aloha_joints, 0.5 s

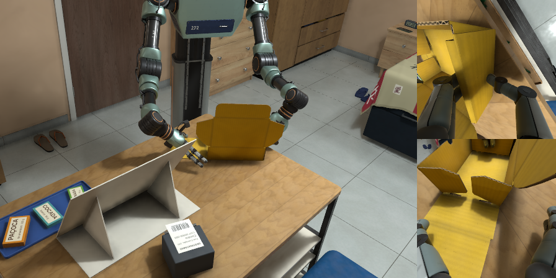R joints 37 15 46 61 -93 -14, 592 -200 32, 1 77 -64, 100 3 4, 126, tips 0 -101 126, 12 101 130, -12 101 129. L joints 37 -4 56 30 -91 -104, 610 78 29, 2 -54 -84, 30 80 -51, 13, tips 0 8 139, 12 -22 147, -12 -22 147. Torso joints 767. Base. Camera 1809 -645 955, -77 31 -56, 33 94 7
[0.645, -0.062, 0.985, 0.522, -1.583, -1.817, 0.10, 0.000, 0.008, 0.139, 0.012, -0.022, 0.147, -0.012, -0.022, 0.147, 0.651, 0.254, 0.796, 1.060, -1.628, -0.247, 1.00, 0.000, -0.101, 0.126, 0.012, 0.101, 0.130, -0.012, 0.101, 0.129, 0.767, 0.000, 0.000, 0.000]

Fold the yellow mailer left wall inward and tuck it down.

[0.505, -0.113, 1.201, 0.456, -1.565, -1.640, 0.00, 0.000, -0.010, 0.129, 0.012, 0.004, 0.136, -0.012, 0.003, 0.137, 0.649, 0.257, 0.797, 1.063, -1.628, -0.250, 1.00, 0.000, -0.101, 0.126, 0.012, 0.101, 0.129, -0.012, 0.101, 0.129, 0.767, 0.000, 0.000, 0.000]
